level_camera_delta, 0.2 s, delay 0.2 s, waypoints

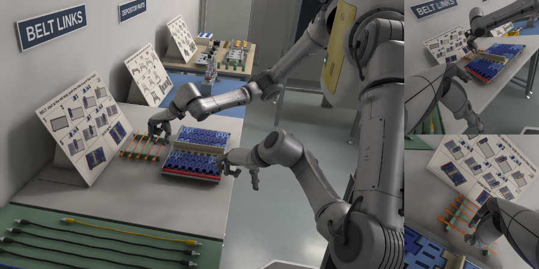R -129 672 1138, 0 100 0, -98 0 18, 8, tips 16 32 134, 17 66 135, 7 47 78, -11 44 70. L 149 604 841, 4 97 25, 85 10 -52, 104, tips 9 10 133, 26 -110 135, 7 -113 135, -11 -44 71. Base. Camera 729, 3 48 87, 100 -6 0

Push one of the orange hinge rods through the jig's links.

R500504499499500500498t500503500i500500500m500500500r500501501 L500500500t500500500i500498500m500500500r500500500 B499501501
